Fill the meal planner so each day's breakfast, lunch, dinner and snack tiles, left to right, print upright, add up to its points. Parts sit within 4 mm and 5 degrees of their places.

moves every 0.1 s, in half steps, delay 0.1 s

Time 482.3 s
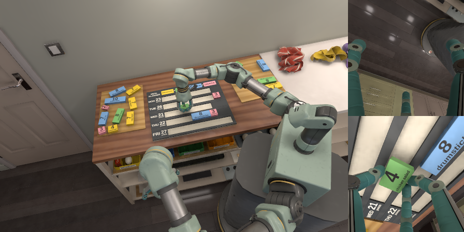C552 R489744452501600492518492402031t500452647i508506646m491507646e557696469 L473687311500600500540500592142t500582647i571459647m429459647e508656256

hold
R503498502
hold
hold
R503498499
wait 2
R501508498507504500500
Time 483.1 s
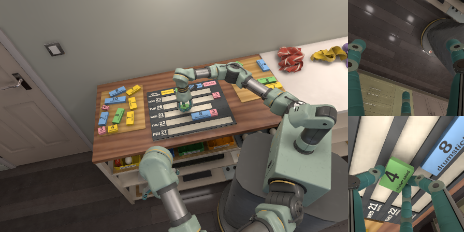C552 R489744452501600492517492402031t500452647i508506646m491507646e557696469 L473687311500600500540500592142t500582647i571459647m429459647e507656256

R501518498512508500500
R501522498511506502500
R503520499
R503516499
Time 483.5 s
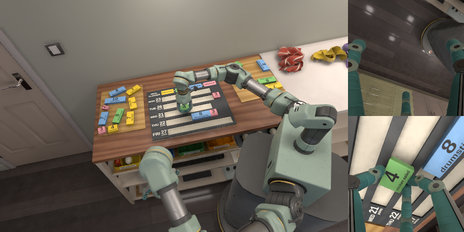C552 R488747452501600497514497401031t500452647i508506646m491507646e556697469 L473687311500600500540500592142t500582647i571459647m429459647e507656256

R503512499
R502506504
hold
R502500504504500500500
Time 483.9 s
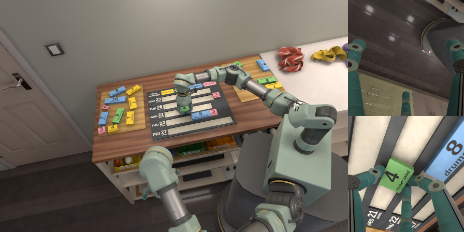C552 R488750452500600498514498401031t500452647i508506646m491507646e557699469 L473687311500600500540500592142t500582647i571459647m429459647e507656256

R503502499508500502500
R502502497508500502500
R504502498504500500500
hold
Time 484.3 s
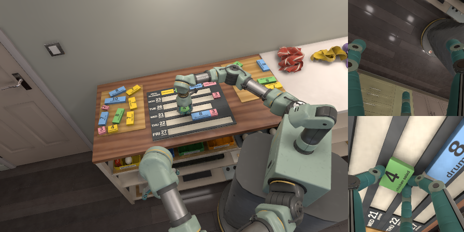C552 R488750452500600501514501401031t500452647i508506646m491507646e557699469 L473687311500600500540500592142t500582647i571459647m429459647e507656256

R503500499
R503498499
hold
hold
Rt500490499i507504499m493504499
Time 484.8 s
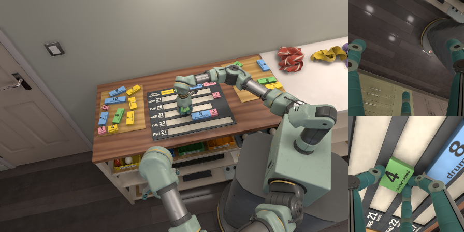C552 R488751452500600502514502401031t500452647i508506646m491507646e556699469 L473687311500600500540500592142t500582647i571459647m429459647e507656256

Rt500485499
Rt500482498m493504499
Rt500495500i509505501m492505501
Rt500506500i505502501m496502501
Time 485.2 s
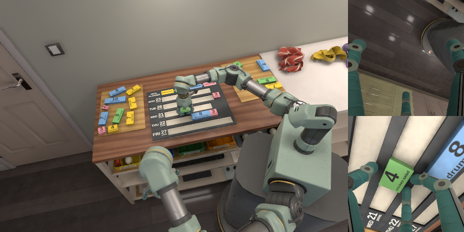C552 R488751452500600502514502401050t500436646i514510645m485510645e556699469 L473687311500600500540500592142t500582647i571459647m429459647e507656256

Rt500511501i503501501m498500501
Ri500499501m500499501
hold
Rt500502500
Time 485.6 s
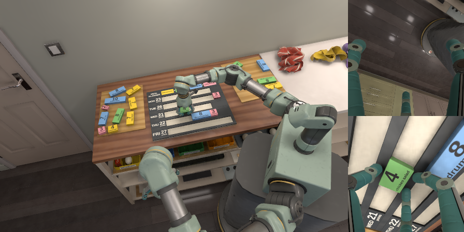C552 R488751452500600502514502401048t500446647i518511646m482511646e556699469 L473687311500600500540500592142t500582647i571459647m429459647e507656256

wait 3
R503490499
R503482499
R505472503
R511468509500498500500
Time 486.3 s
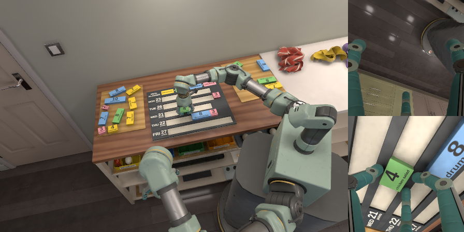C552 R488750452500600502514502401047t500447646i518511646m482511646e556699469 L473687311500600500540500592142t500582647i571459647m429459647e507656256

R525466525500492500500
R542468542500488500500
R565476566500482500500
R581482583500476500500
